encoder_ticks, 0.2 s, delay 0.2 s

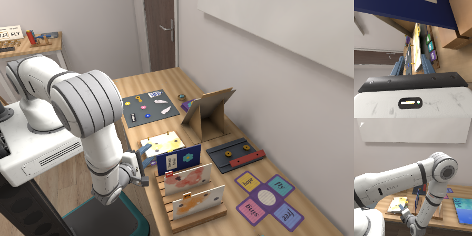R joints 88 72 128 79 74 56, 279 -233 55, 93 30 -20, -11 -29 -95, 43. Torso joints 602. Base. Camera -20 -723 669, 53 58 -62, 73 -68 -2
3048,2866,3505,2946,2888,2685,43,602,0,0,2048

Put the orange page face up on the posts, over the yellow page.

3097,2857,3499,2894,2875,2704,43,602,0,0,2048
